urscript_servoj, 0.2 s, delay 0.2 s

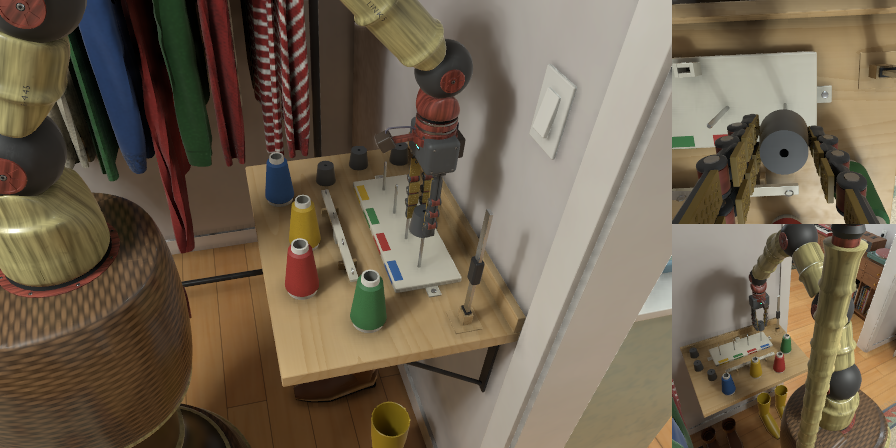R joints 10 24 22 90 1 44 -1, 634 -89 139, 0 -1 -100, -16 -99 1, 42. Torso joints 245. Base. Camera 221 -722 786, 27 69 -67, 93 -37 0
servoj([0.1762, 0.4121, 0.3845, 1.5734, 0.0110, 0.7620, -0.0250])
rq_move(174)
set_torso([0.245])
set_base([0.000, 0.000, 0.0000])

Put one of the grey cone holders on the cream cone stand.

servoj([0.1809, 0.4225, 0.3978, 1.5740, 0.0255, 0.7265, -0.0405])
rq_move(192)
set_base([0.000, 0.000, 0.0001])
